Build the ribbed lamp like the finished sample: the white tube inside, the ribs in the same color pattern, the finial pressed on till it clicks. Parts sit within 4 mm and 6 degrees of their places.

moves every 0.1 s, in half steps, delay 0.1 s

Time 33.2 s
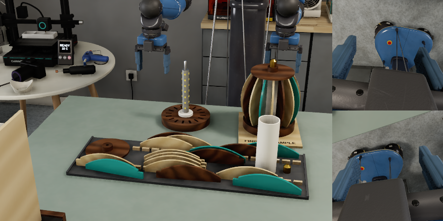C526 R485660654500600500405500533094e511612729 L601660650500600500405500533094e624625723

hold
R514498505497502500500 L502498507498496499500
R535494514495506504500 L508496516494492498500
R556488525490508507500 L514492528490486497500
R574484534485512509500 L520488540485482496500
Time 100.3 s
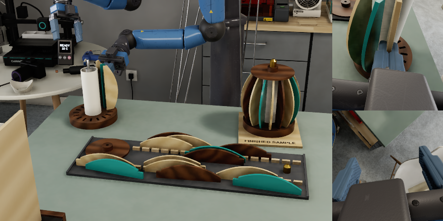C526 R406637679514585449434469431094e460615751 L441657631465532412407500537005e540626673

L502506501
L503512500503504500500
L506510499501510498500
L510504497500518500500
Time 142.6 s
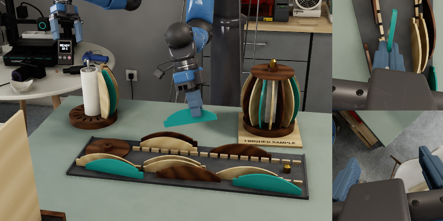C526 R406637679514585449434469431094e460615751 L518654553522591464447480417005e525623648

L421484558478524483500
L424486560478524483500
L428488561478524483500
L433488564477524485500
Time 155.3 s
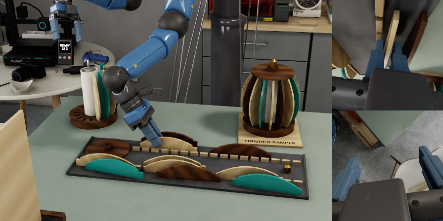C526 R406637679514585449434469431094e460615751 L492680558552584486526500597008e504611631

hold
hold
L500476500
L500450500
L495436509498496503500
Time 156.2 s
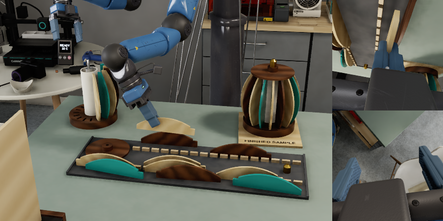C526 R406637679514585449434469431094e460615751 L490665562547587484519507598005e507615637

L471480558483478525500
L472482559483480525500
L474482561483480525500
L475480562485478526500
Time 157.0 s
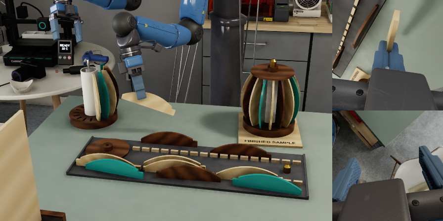C526 R406637679514585449434469431094e460615751 L478656588518594471480532592005e520625660

L478478564485482526500
L480480565485482529500
L480478565485480529500
L481478564486480527500
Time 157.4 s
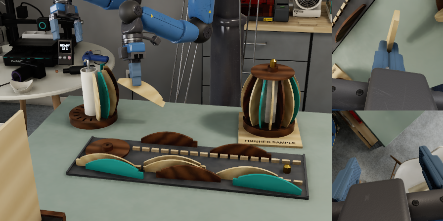C526 R406637679514585449434469431094e460615751 L473651602504592461459537584005e529627671

L480480563486480527500
L478482561485482529500
L478482561485482529500
L477486560488482529500
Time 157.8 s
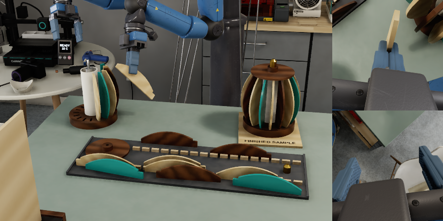C526 R406637679514585449434469431094e460615751 L468646617491586451440535572005e540626678

L471490558488482529500
L467496556487482530500
L464500553487482530500
L461502551487482530500
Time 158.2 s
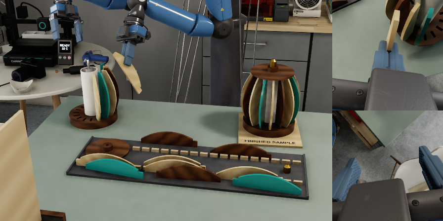C526 R406637679514585449434469431094e460615751 L462644630480577440424526559005e548625676

L459504547487482530500
L458504541487484530500
L456504534487484530500
L457506523488484529500
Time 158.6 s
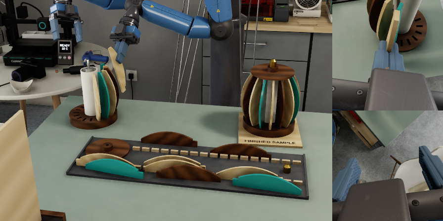C526 R406637679514585449434469431094e460615751 L453645640472565429412513546005e547626672

L460508510489488524500
L466512479495494514500
L474514455499498504500
L482512451
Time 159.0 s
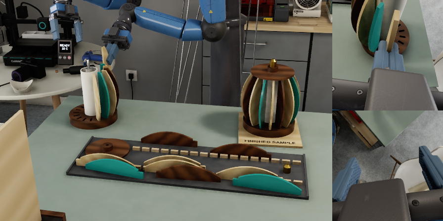C526 R406637679514585449434469431094e460615751 L444647641469554422407501537005e540626672

L488510463
L495506481
L499500494
hold
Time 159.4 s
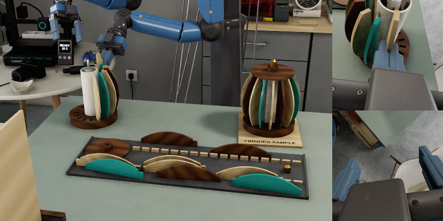C526 R406637679514585449434469431094e460615751 L441649633469554422407500537005e539626673

hold
L498506493
L494510488
L496512492
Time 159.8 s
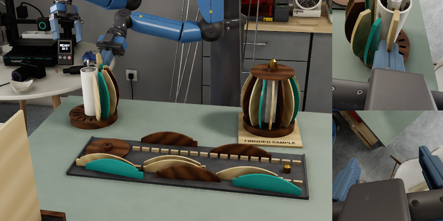C526 R406637679514585449434469431094e460615751 L441649633469554422407500537005e539626673

L498514499
L502514501
L502512501
L500512500
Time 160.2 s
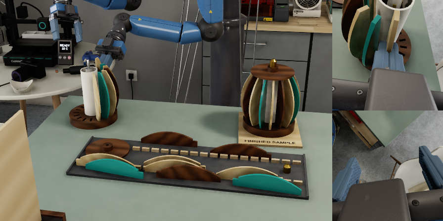C526 R406637679514585449434469431094e460615751 L441652631469554422407500537005e538627673

L500510500
L500506500
hold
hold
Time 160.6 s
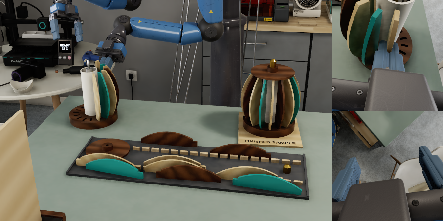C526 R406637679514585449434469431094e460615751 L441655632469554422407500537005e539627673

hold
L503504500
L503510500500504500500
L506508499500510500500
L508504496500518500500
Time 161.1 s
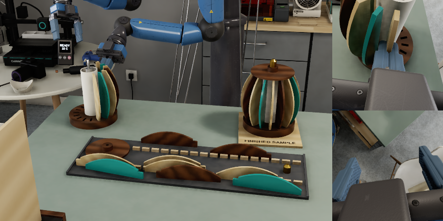C526 R406637679514585449434469431094e460615751 L441656631468554422408500538005e539626673

L513502493501526498500
L516502492500532500500
L516502489500534500500
L514502488498536499500
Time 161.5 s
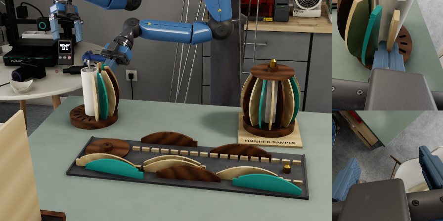C526 R406637679514584448434469431094e460615751 L443656630455554429415499553005e549625674

L510502490498534499500
L509502492498528499500
L505502494498520499500
L504502495498514499500
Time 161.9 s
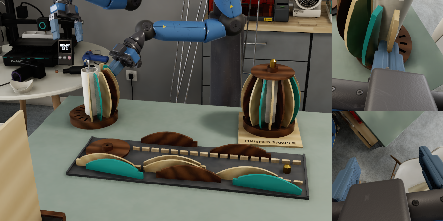C526 R407637679514585449434469431094e460615751 L446656628441554440429499570005e559623679

hold
hold
hold
hold
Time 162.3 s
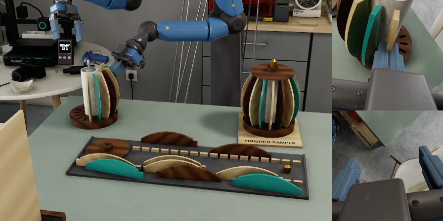C526 R406637679514584448434469431094e460615751 L446656628439554443432500573005e560622681

hold
hold
L498502499500504500512
hold
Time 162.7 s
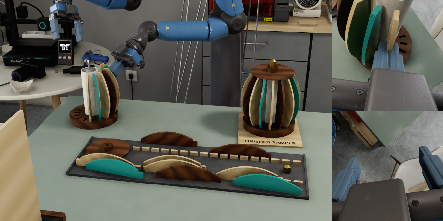C526 R406637679514584449434469431094e460615751 L446656628438554443432500573005e560622681

hold
hold
hold
hold
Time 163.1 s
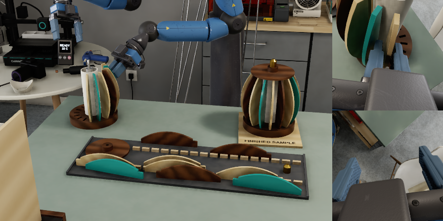C526 R406637679514585449434469431094e460615751 L446656627438554443432500574017e560622681

L507492508
L520480520
L531474526501504496500
L536474525501506488500
